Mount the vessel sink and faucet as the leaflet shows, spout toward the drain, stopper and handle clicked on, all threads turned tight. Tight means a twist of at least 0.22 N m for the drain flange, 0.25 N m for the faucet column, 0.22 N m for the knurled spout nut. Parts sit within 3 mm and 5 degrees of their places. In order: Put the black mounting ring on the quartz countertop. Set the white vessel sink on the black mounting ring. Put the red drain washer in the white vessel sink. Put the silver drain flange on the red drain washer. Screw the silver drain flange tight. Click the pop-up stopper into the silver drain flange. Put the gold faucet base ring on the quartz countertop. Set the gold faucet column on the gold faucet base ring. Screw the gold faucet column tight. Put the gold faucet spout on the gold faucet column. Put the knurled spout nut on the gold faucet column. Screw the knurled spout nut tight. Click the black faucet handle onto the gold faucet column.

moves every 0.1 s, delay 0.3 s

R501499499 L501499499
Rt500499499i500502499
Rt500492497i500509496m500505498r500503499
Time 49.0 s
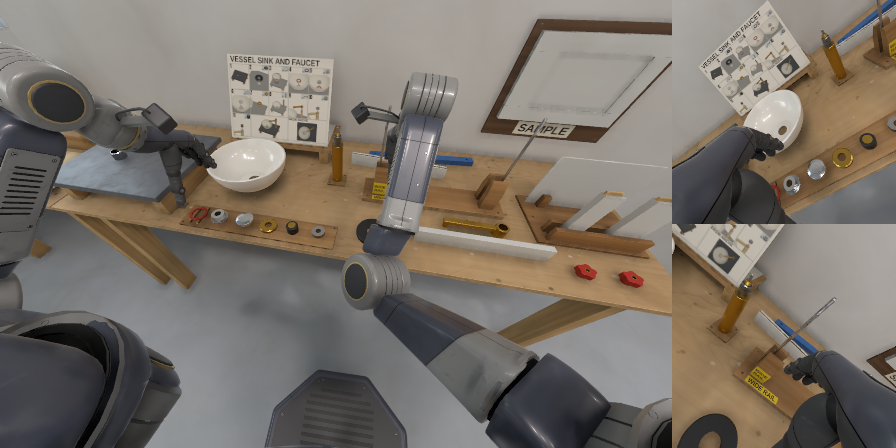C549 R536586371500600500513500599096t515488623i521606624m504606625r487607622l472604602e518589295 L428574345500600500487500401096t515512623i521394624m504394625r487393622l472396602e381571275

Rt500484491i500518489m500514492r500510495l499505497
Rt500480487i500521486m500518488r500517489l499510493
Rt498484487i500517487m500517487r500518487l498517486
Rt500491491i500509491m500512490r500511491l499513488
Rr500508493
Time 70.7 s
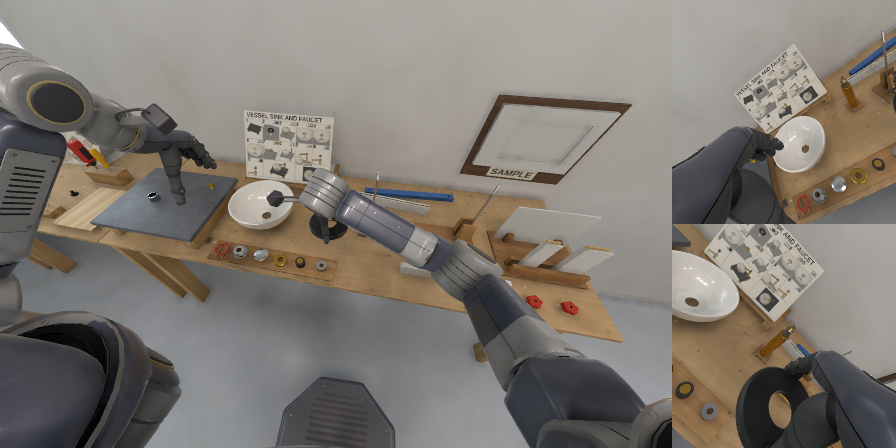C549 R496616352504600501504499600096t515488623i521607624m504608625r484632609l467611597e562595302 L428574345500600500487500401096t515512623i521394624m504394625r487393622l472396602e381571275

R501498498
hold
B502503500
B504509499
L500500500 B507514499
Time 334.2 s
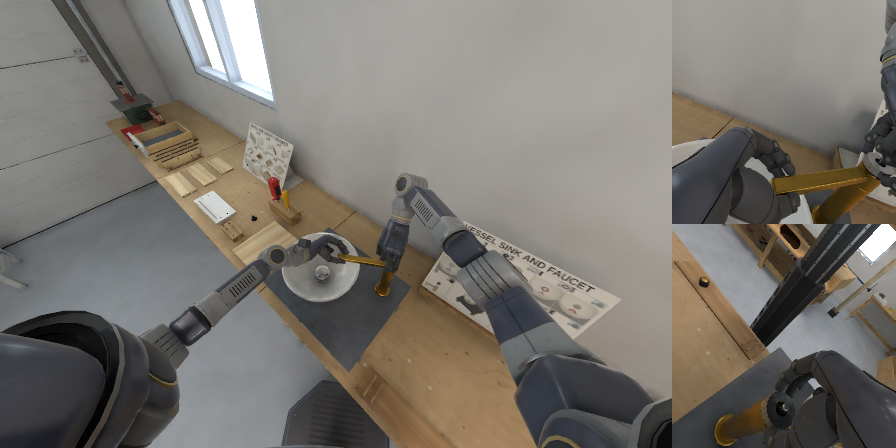C549 R545652343500600500461500408040t515518625i524573626m506573626r490540566l479539560e574598298 L507659351580558483479500402017t515469625i524437625m507437625r490457556l478458550e414622271

Rt504538486i497481494m499482492r500500497l501500497
R500499499500501500500t506549477i497475491m499476489
R500499498500504500500t506547478r500500497l501501497
R500499498500512500500t506547478i497474491m499475489r500500497e508501496
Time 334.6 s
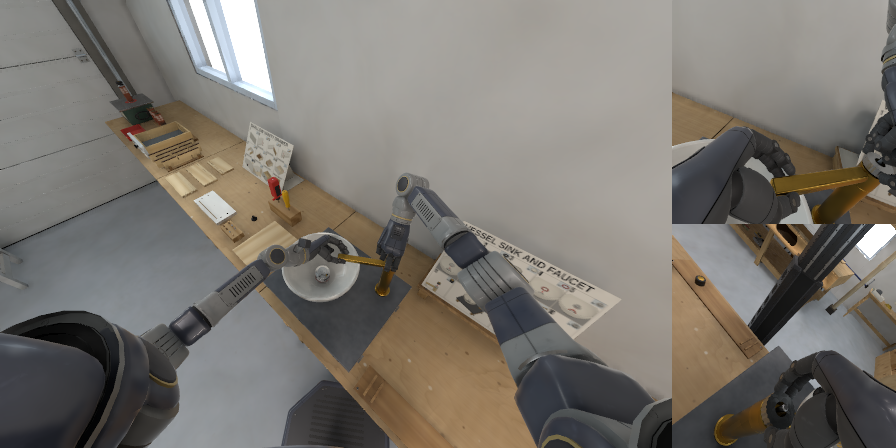C549 R545652343500600500459500409037t515519625i524571626m507572626r490540566l479539560e575598298 L507659351580558483479500402017t515469625i524437625m507437625r490457556l478458550e414622271

R500499498500522500500l501501498
R500499498501536500500t506544480i495477492m498476490r500500497l500500498
R500499498501546500500t506538485i495482494m497480492l500500498
R500499498500550501500t506535487i496483495m497481493r500501497l500500498
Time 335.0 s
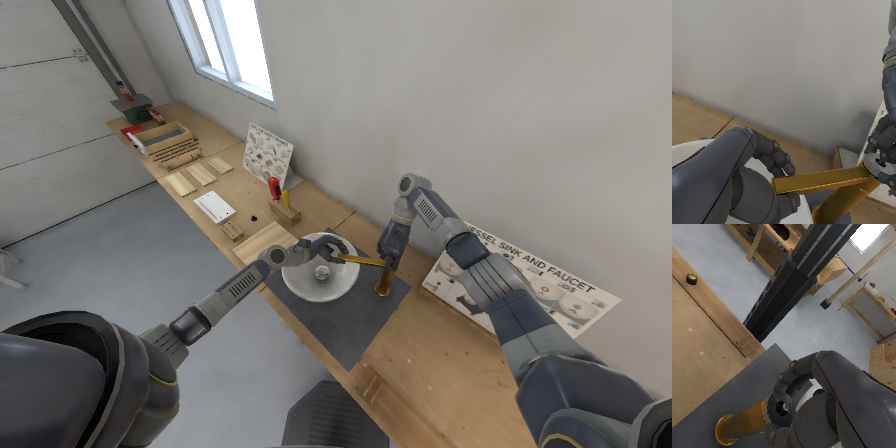C549 R545652343500600500451500413033t515523624i526570625m508571625r490540562l479540556e576598296 L507659351580558483479500402017t515469625i524437625m507437625r490457556l478458550e414622271

R500499499500551501500r500501497l500501498
R500499499500552500500l500501498
R500499499500552500500
R500500499500551500500r500501499l500501499
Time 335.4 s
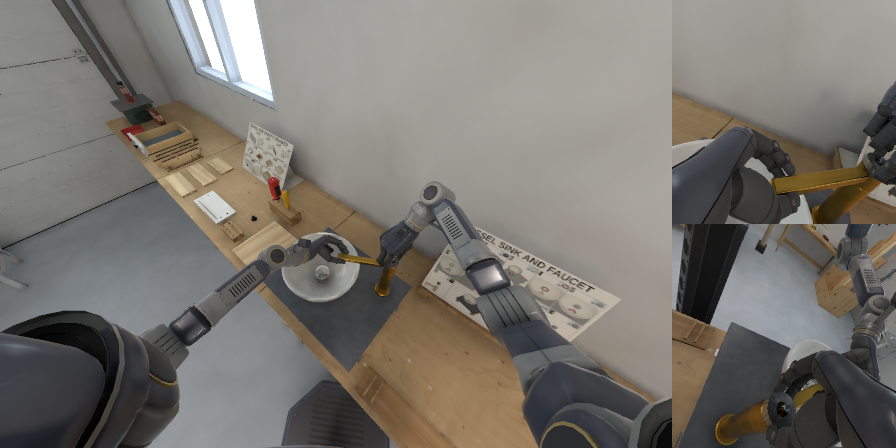C549 R545652343500600500409500459033t514522624i524570625m506571625r490540559l479540553e584610284 L507659351580558483480500402017t515469625i524437625m507437625r490457556l478458550e414622271

R500499499500551500500t506539485i497479494m499479492e484523462
R500499499500551500500t506543481i496477492m499477490r500502499
R500500499500551500500t506547478i496474491m499475489
R500499499500551500500
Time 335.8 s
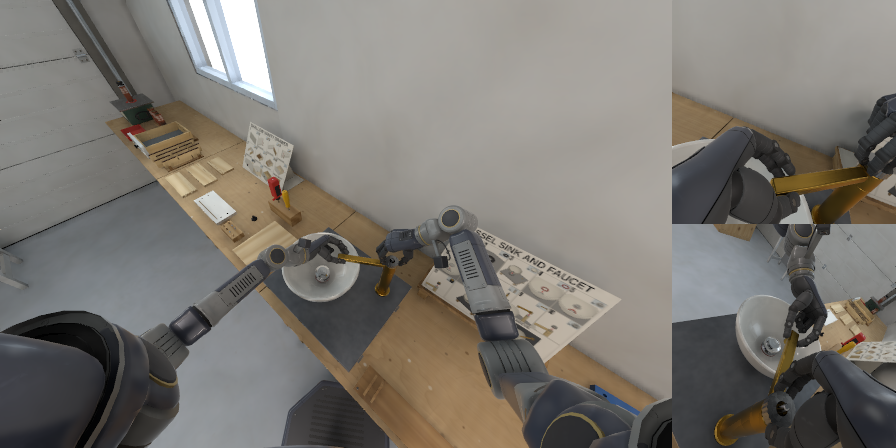C549 R545652343500600500404500527033t515522624i525570625m506571625r490541557l478541551e581624265 L507659351580558483479500402017t515469625i524437625m507437625r490457556l478458550e414622271

R500499499500551500500
R501500499499551500500
R501499499499552500500
R502499498500552499500
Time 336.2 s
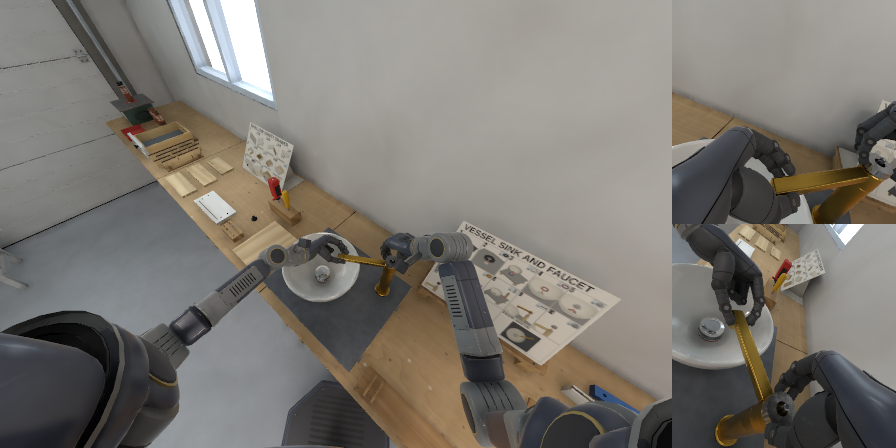C549 R545652343500600500459500591032t516523624i524570625m504570625r490543556l478542551e571632250 L507659351580558483479500402017t515469625i524437625m507437625r490457556l478458550e414622271

R502500498500552499500
R502499498500552499500
R502499498499550499500e493486544
R501499498499541500500
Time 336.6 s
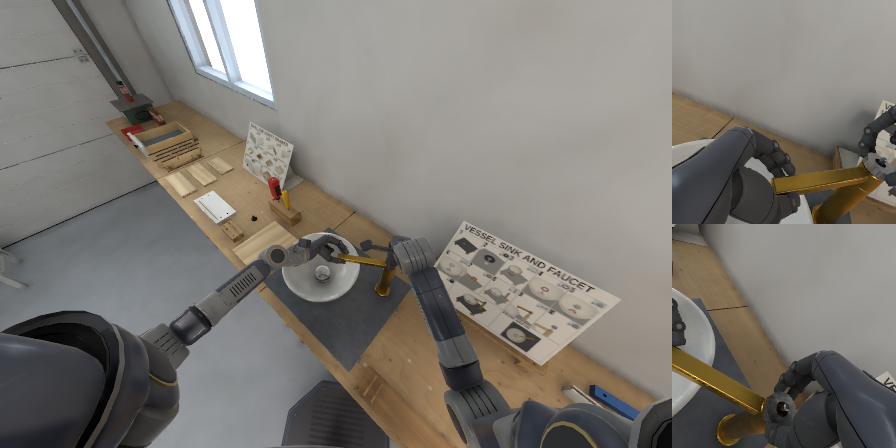C549 R545652343499600500534500594032t516523624i524570625m504570625r490543556l478542551e565632251 L507659351580558483479500402017t515469625i524437625m507437625r490457556l478458550e414622271

R501499497500530500500
R501498497500516500500t503544480i497476491m501477490
Rt501537486i497480494m501481493
Rt502541483i497478493m501479492
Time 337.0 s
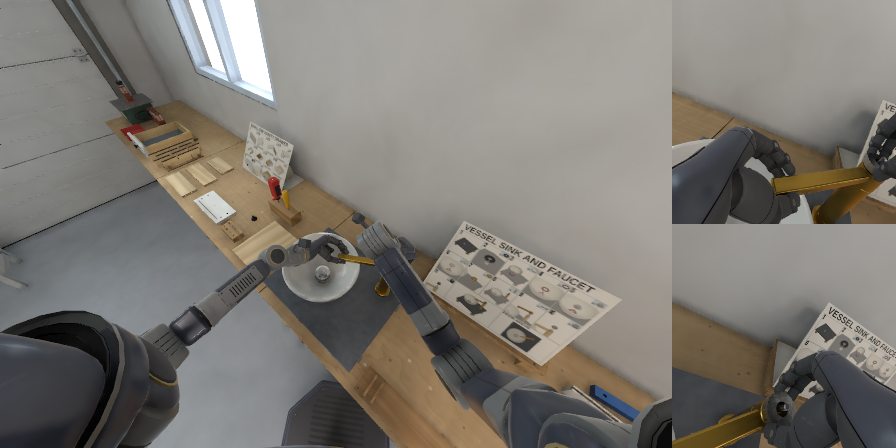C549 R545652343500600500588500548032t516523624i524570625m504570625r490543556l478542551e562627267 L507659351580558483479500402017t515469625i524437625m507437625r490457556l478458550e414622271

Rt503545480i497476492m500477490
Rt502537486i497480494m500481493
R501499498t500513497i499493498m499493498
R501499498500498500500t500499500i499501500m499500500
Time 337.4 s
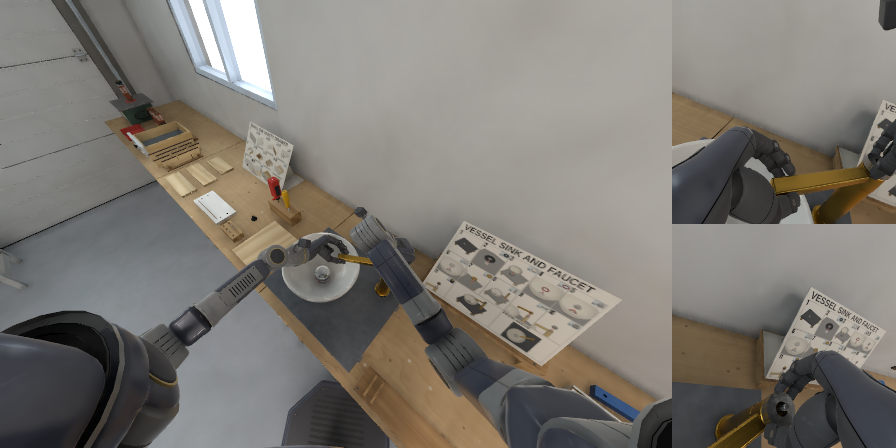C549 R545652343500600500594500535033t516522624i524570625m506571626r490543556l478542551e560626270 L507659351580558483479500402017t515469625i524437625m507437625r490457556l478458550e414622270

R501499498500497500500t500498500i500502500m499502500
R501500498500496501500t500497500i500503500m500503500
R500500498500487501500t500497500i500504500m500504500
R500500498500476500500t499489500i499512500m500511500r500498504l500498504
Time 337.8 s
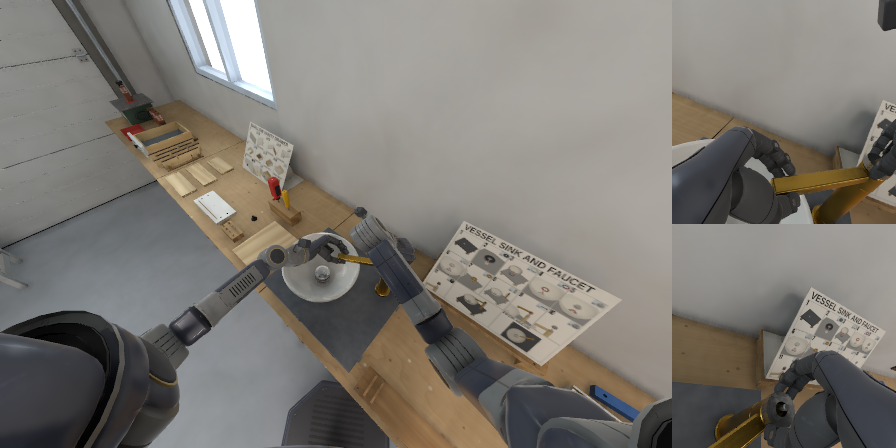C549 R545652343500600500593499535035t516521624i524571625m506571626r490543556l478542551e560626270 L507659351580558483479500402017t515469625i524437625m507437625r490457556l478458550e414622271

R501500499500464500500t499492500i499510500m501507500r500499504l500499503
R501500499500453500500t499496500i500505500r500498507l501498506
R500499499501449501500i500499500
R500499499501448501500r499500503l500500503
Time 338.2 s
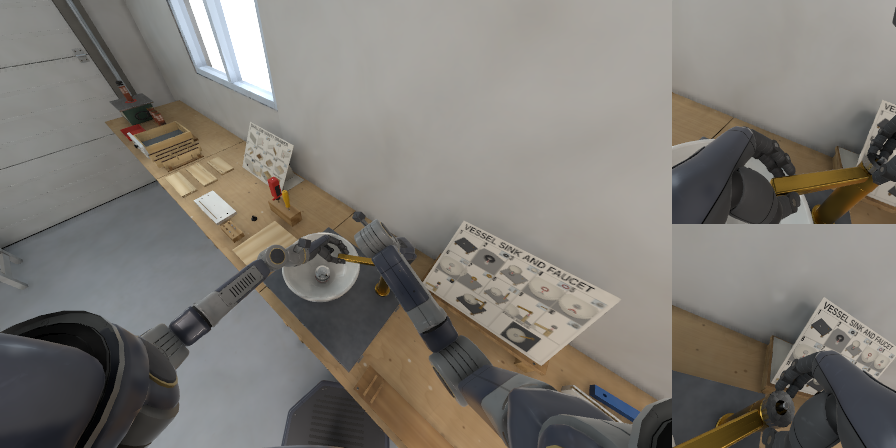C549 R545652343500600500585500553047t516516625i524577626m505577626r490542557l478541552e562628266 L507659351580558483479500402017t515469625i524437625m507437625r490457556l478458550e414622271

R500499499501448500500t500501500r500500502l500500502e508503480
R501499499501448500500r500500502l500500502
R501500499500448500500
R501500499500448500500r500500501
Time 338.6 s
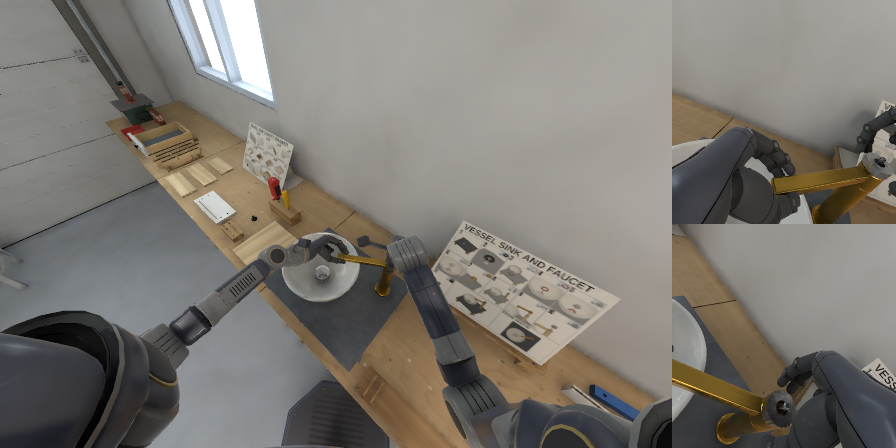C549 R545653343500600499526501597055t515511625i524582626m506581626r490541563l479539557e565633251 L507659351580558483479500402017t515469625i524437625m507437625r490457556l478458550e414622271

R501499499500448501500
R501499499500447501500
R500499498500447501500
R500499498500448500500
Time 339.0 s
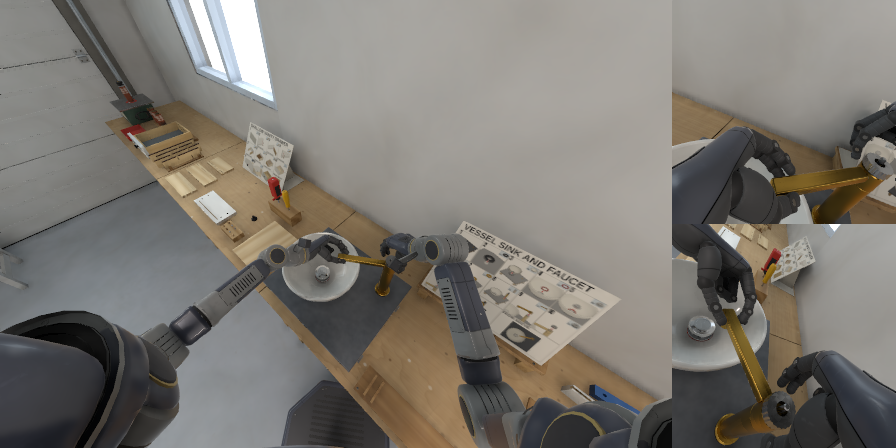C549 R545653343501600500450501587054t515512625i524581626m506581626r490541565l478539559e572631252 L507659351580558483480500402017t515469625i524437625m507437625r490457556l478458550e414622271

R500499499500448500500
R500499499500448500500
R500499499500448500500
R500499499500448500500
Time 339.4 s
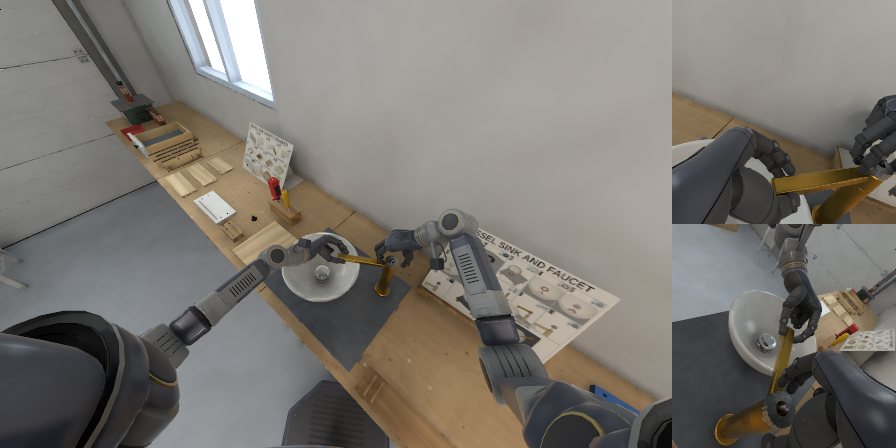C549 R545653343500600500403500525054t515512625i524581626m506581626r490541565l478539559e583622267 L507659351579558483480500402017t515469625i524437625m507437625r490457556l478458550e414622271

R500498499500448500500
R500498498500450500500 Lt503486496m499507497
R500499498500460500500e481474526
R500499499500471500500
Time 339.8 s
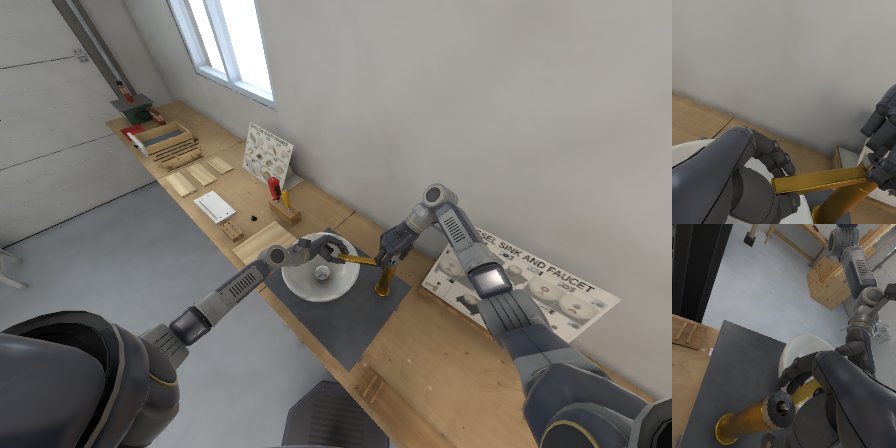C549 R545653343500600500414500448054t515512625i524581626m506581626r490541565l478539559e583607287 L507659351579558483480500402017t515469625i524437625m507437625r490457556l478458550e414622271

R501499499500485500500
R501499498500495500500
R501500498
hold
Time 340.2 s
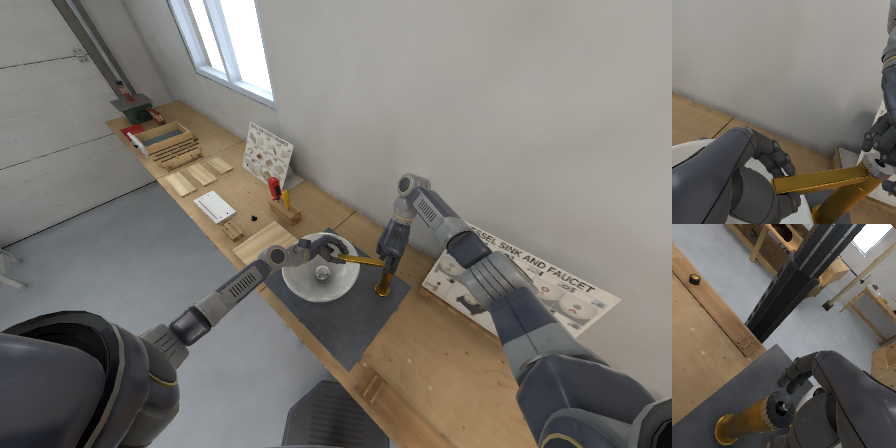C549 R545652343500600500460500408054t515512625i524581626m506581626r490541565l478539559e576597298 L507659351580558483479500402017t516469625i524437625m506437625r490457556l478458550e414622271

hold
R500499498500501500500t500504500i500496500m500495500
R500500498500502500500t500505500i500495500m500494500
Ri500495500m500494500
R501499498501502500500t500504500i500494500m500494500
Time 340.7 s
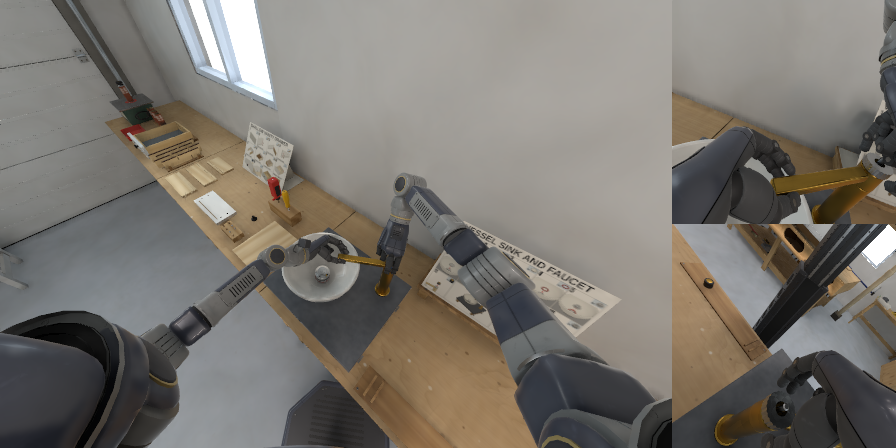C549 R545652343500600500464500407054t515512625i524581626m506581626r490541565l478539559e574596299 L507659351580558483479500402017t516469625i524437625m506437625r490457556l478458550e414622271

Rt500504500i500494500m500494500
R500499499500502500500t500504500i500494500m500494500
R500500499t500505500i500494500m500499499
R500500499500501500500t500505500i500499500 Lt501486496m500506498
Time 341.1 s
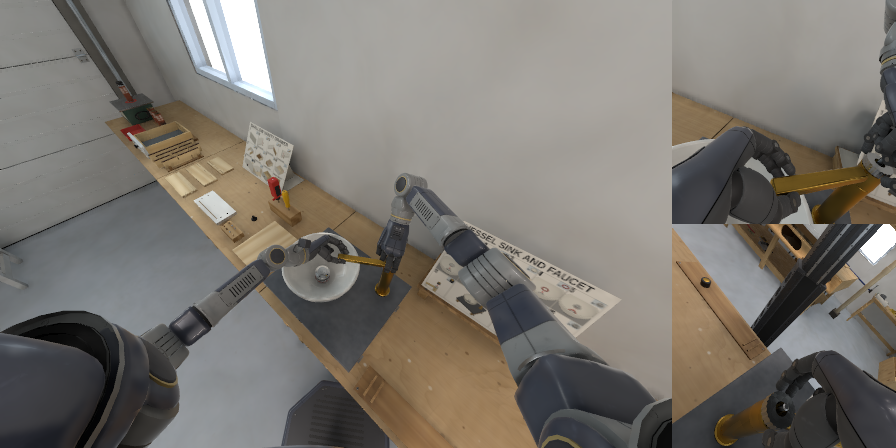C549 R545652343500600500462500407043t515517625i524575626m506574626r490541565l478539559e575597298 L507659351580558483479500402017t516469625i524437625m506437625r490457556l478458550e414622271

R500500499500502500500t501517496i499490497m500489496r500500499l501500499
Rt503531490i498483495m499481494r500500497l501500497
R500499499500501501500t503534488i498481494m499480493
R500499499500503500500r500500497l501500497
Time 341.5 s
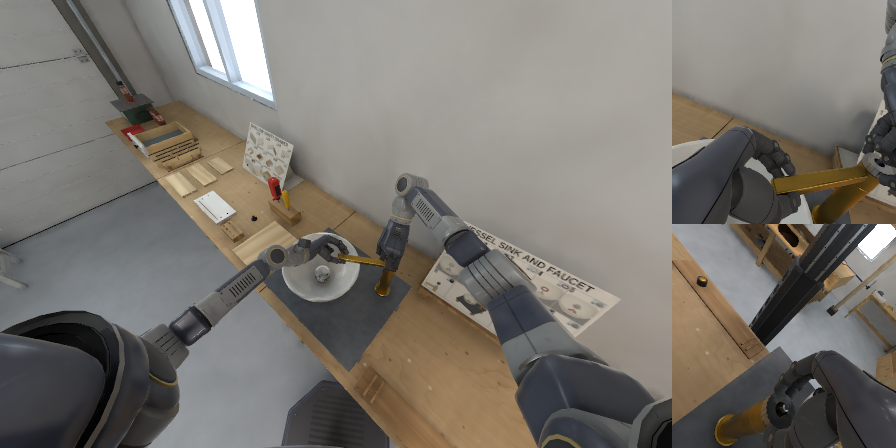C549 R545652343500600500460500408037t515520625i524571626m506573626r490541565l478539559e575597298 L507659351580558483479500402017t516469625i524437625m506437625r490457556l478458550e414622271

R500499498500512500500r500500497l501500498
R500499498501523500500t503535487i496480494m500480493l500500498
R500499498501536500500t504538485m500480492r500500497l500500498
R501499498500546500500l500500498
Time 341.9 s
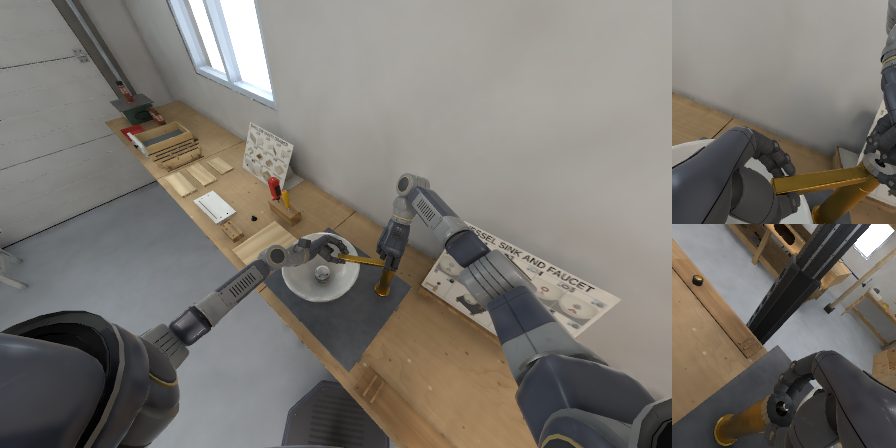C549 R545653343500600500457500410033t515522624i525570625m506571625r490541562l479539556e575597298 L507659351580558483479500402017t515469625i524437625m506437625r490457556l478458550e414622271

R501500499500550500500r500501497l500501498e518529464
R500500499500551500500
R500500498500552500500t505542482i497476492m499477491l500501498
R500500498500552500500t505542481m499477490r499501499
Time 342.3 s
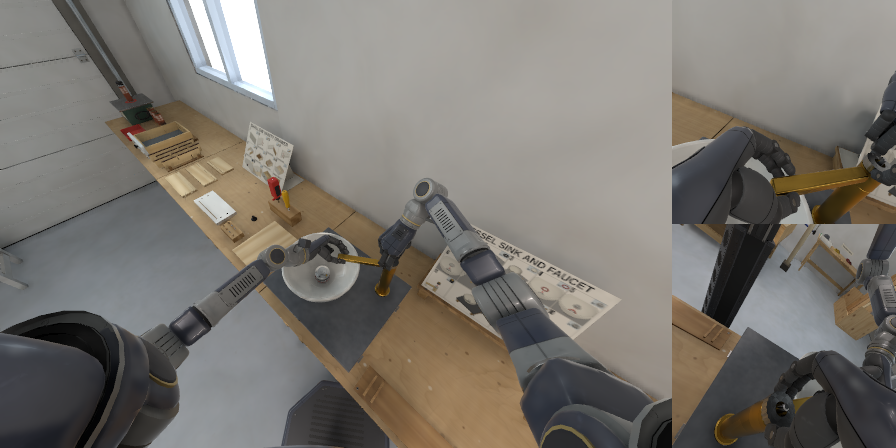C549 R545652343500600500418500442033t515522624i524570625m507571625r491540559l479539554e582606288 L507659351580558483479500402017t515469625i524437625m506437625r490457556l478458550e414622271

R500500499500551500500t505546478i497474491m499475489r499501499l500501499
R500500499500551500500
R500499498500551500500r500501499
R500499498500551500500t507545478
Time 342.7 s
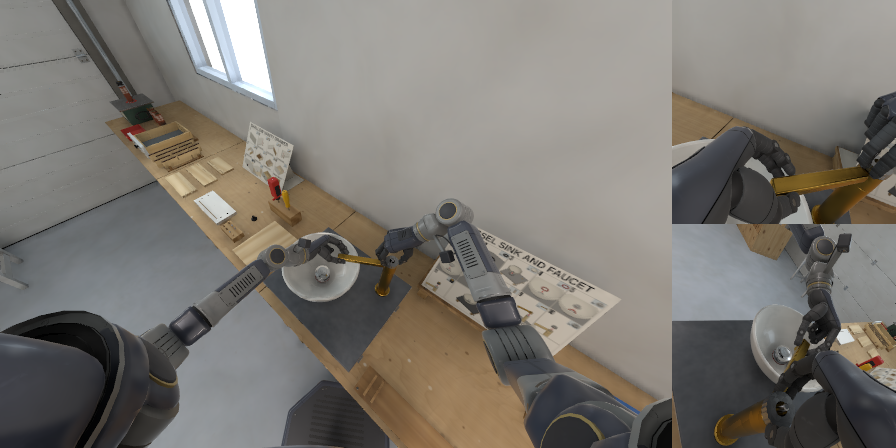C549 R545652343500600500401500517032t515523624i525570625m506571625r490541557l479541551e584620269 L507659351580558483479500402017t515469625i524437625m506437625r490457556l478458550e414622271

R500500499499551500500
R500500499499551500500
R500499498500551499500
R500499498500551499500
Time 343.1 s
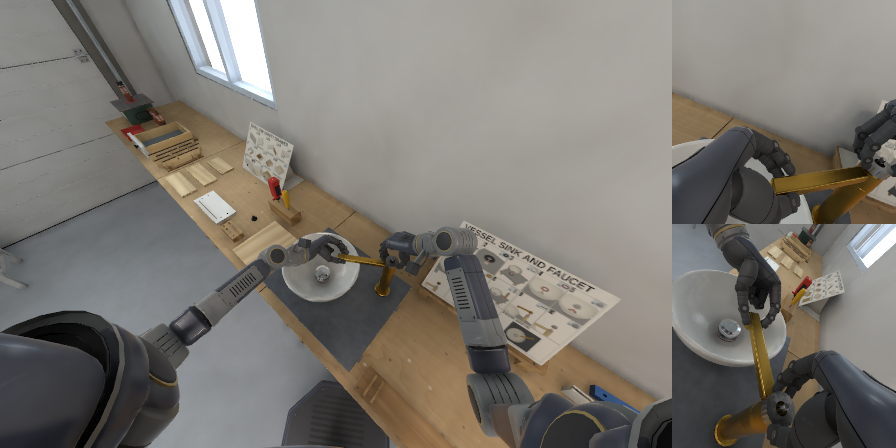C549 R545652343500600500442500581032t513523624i527568625m508571626r490543556l478541551e574630253 L507659351580558483479500402017t515469625i524437625m506437625r490457556l478458550e414622271

R500500498499551500500t509545478e499496521
R500500499499552500500
R500499499499552499500
R500499499499550499500
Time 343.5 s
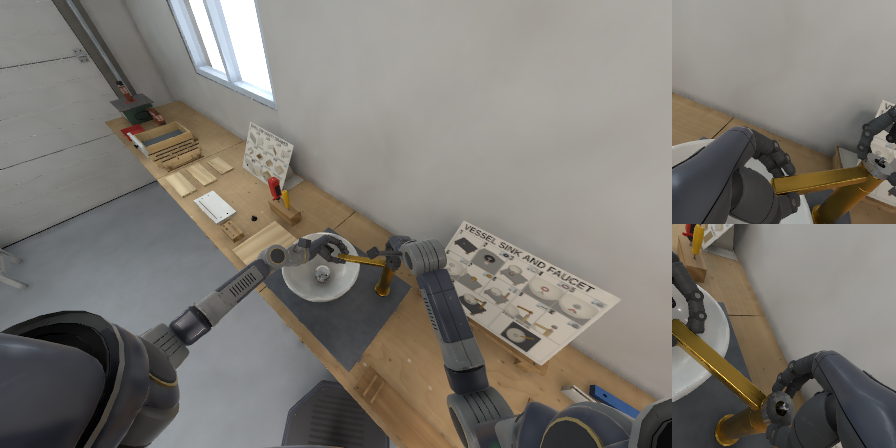C549 R545652343500600500516500599032t514523624i527569625m508571626r490543556l478541551e566633249 L507659351580558483479500402017t515469625i524437625m506437625r490457556l478458550e414622271

R500499499500541500500
R500499499500529500500
R500498499500515500500
R500498499500505500500
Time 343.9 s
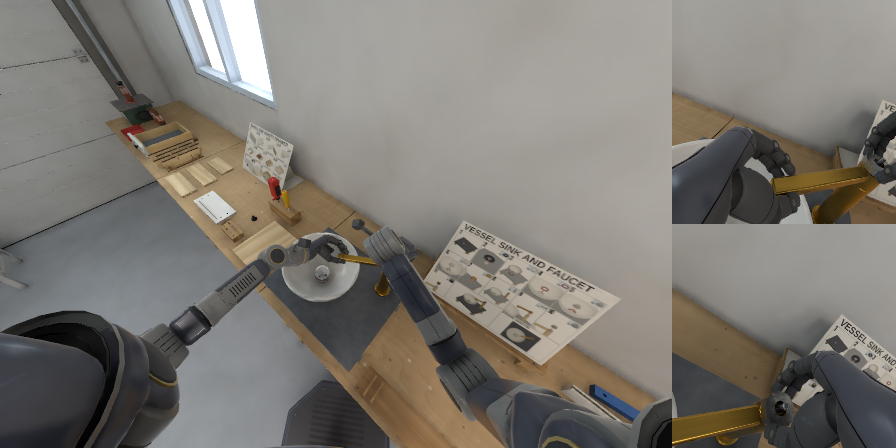C549 R545652343500600500580500560032t516522624i527569625m508570625r490543556l478541551e563629264 L507659351580558483480500402017t515469625i524437625m506437625r490457556l478458550e414622271

Rt508546478i493474490
hold
hold
hold
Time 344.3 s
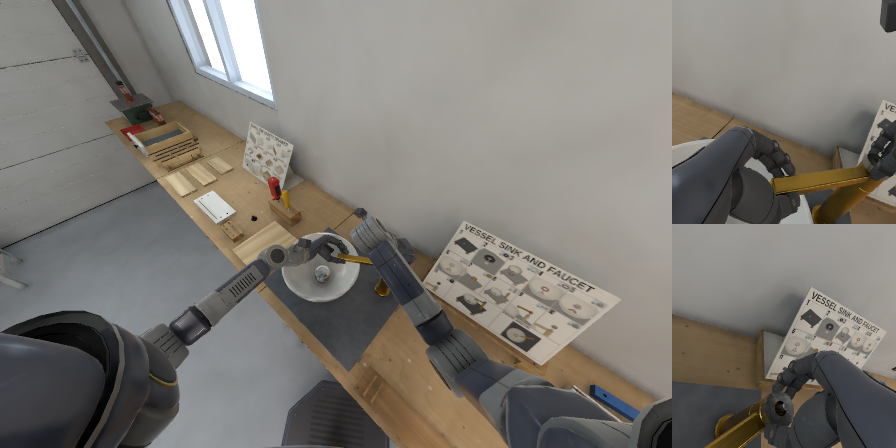C549 R545652343500600501594499535032t516522624i527569625m508570625r490543556l478541551e560626270 L507659351580558483480500402017t515469625i524437625m506437625r490457556l478458550e414622271

hold
Rt501546478i499474490m499478490
Rt499526492i500486496m499488496
R499499499500499500500t499500500i499500500m500500501
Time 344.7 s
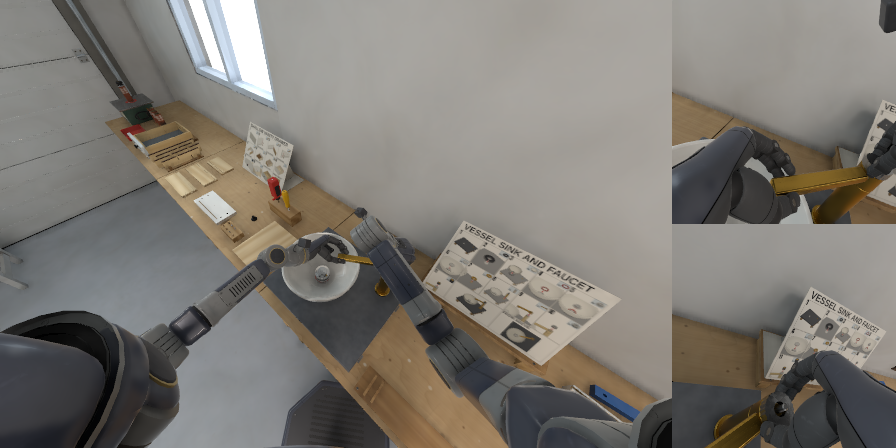C549 R545652343500600500594500535032t522522624i521570625m507569625r490543556l478541551e560626270 L507659351579558483480500402017t515469625i524437625m506437625r490457556l478458550e414622271

R499499499500498500500t500499500i499502500m500501500
R499500499500498501500t500497500i499502500m501502500
R499500499500492501500t500497500i500503500m500503499
R500500498500483500500t498492499i500507499m500507499r500499502l500499501
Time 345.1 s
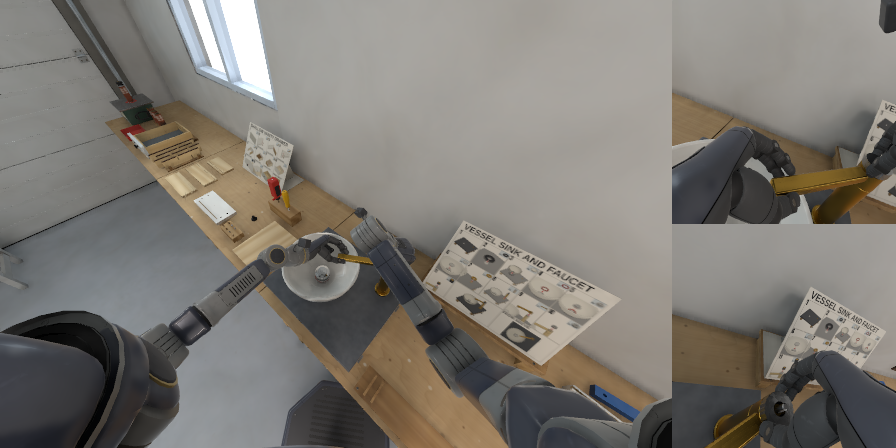C549 R545652343500600500593500536034t522521624i522571626m506570626r490543556l478541551e560626270 L507659351580558483479500402017t515469625i524437625m506437625r490457556l478458550e414622271

R501500498500471500500t496491500i501511500m500512499r500497503l501497503
R501500498500458500500t495494500i502507500m500509500r500498506l501498505e515510468
R500500498500450500500t496498500i502502500m500503500r500499504l500499503
R500499498500448500500t497501500l500500502
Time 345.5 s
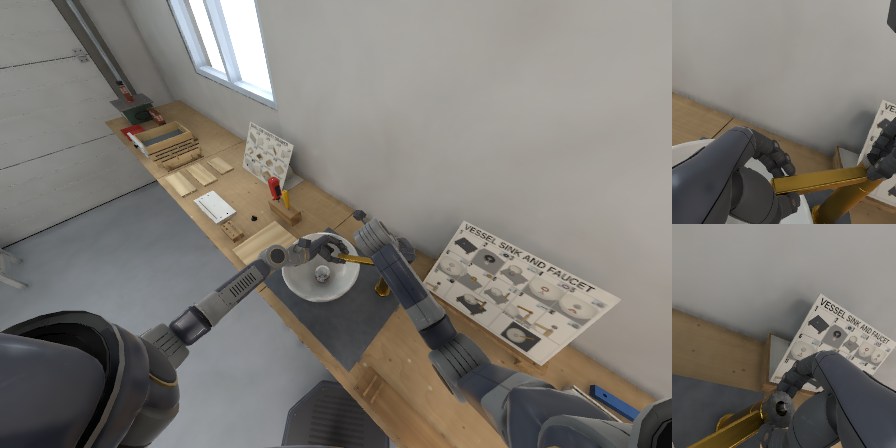C549 R545653343500600500588500548043t522517624i521575625m507574625r490542556l478541551e562628267 L507659351580558483479500402017t515469625i524437625m506437625r490457556l478458550e414622271

R501499499501448500500r500500502l500500502
R501499499501448501500
R500499499500448501500r500500502l501500502
R501500500500448500500r500500502l501500502
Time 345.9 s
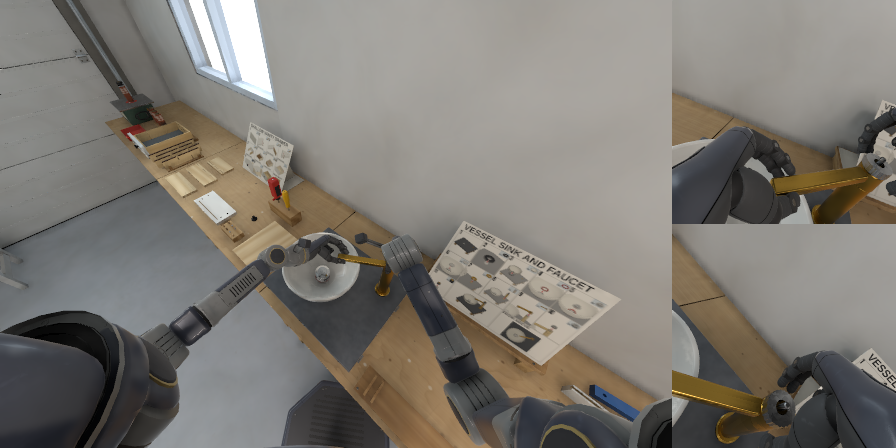C549 R545653343500600499544501590056t517511624i523582625m507583625r490540562l478539555e566632253 L507659351580558483479500402017t515469625i524437625m506437625r490457556l478458550e414622271

R501500500501448500500r500500502e528488521
R501500498500448501500r500500502
R501500498500448501500l500500501
R501499498500447500500
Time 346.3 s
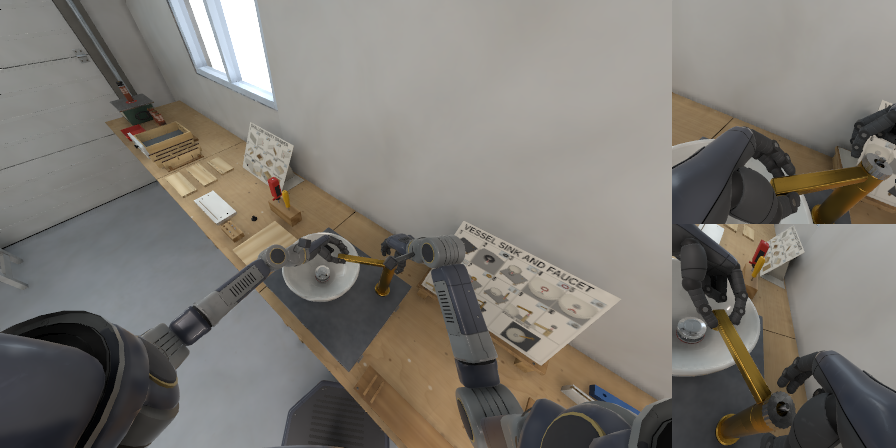C549 R545653343501600500459500591054t516512624i524581625m507582625r490540564l479539558e571632251 L507659351580558483479500402017t515469625i524437625m506437625r490457556l478458550e414622271

R500499498500447500500
R500499499499448500500
R500498499500448500500
R500498499500448500500
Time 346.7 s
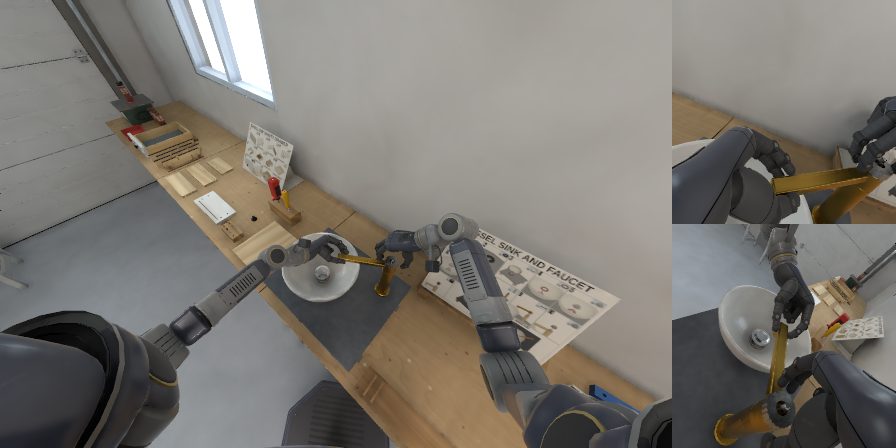C549 R545653343500600501410500544054t516512624i524581625m507582625r490540566l479539559e583623265 L507659351579558483480500402017t515469625i524437625m506437625r490457556l478458550e414622271

R500499499500449500500
R500499499500449500500
R500499499500454500500
R500499499500464500500
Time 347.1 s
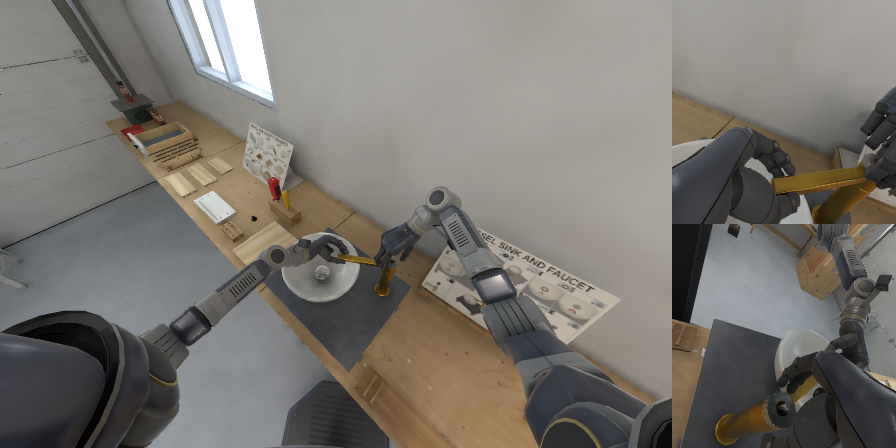C549 R545653343500600500406500466054t516512624i524581625m507582625r490540566l479539560e584609284 L507659351579558483480500402017t515469625i524437625m506437625r490457556l478458550e414622271

R500499498500478500500
R501499498500491500500
hold
hold
